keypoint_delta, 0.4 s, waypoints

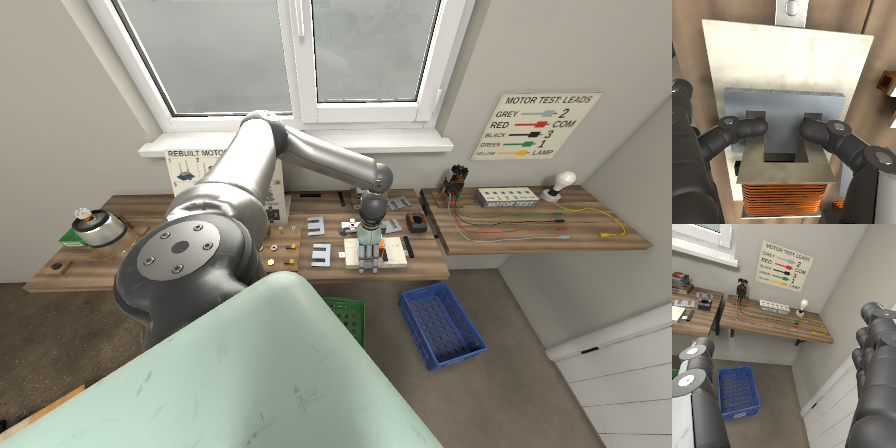R 580 214 -124, 16 13 98, 92 -38 -10, 126, tips 0 -75 145, 23 74 147, 0 74 147, -23 74 147. L 102 649 470, -1 100 6, -4 -6 100, 25, tips 0 22 130, 23 -84 143, 0 -21 130, -23 -87 141. Base. Head 50 47. Camera 680, 0 74 68, 100 0 0

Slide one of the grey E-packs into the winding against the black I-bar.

R500500500500500500500500500 L499501500500499505500499496t500501500i500500500m500499500r500499500 B500500500
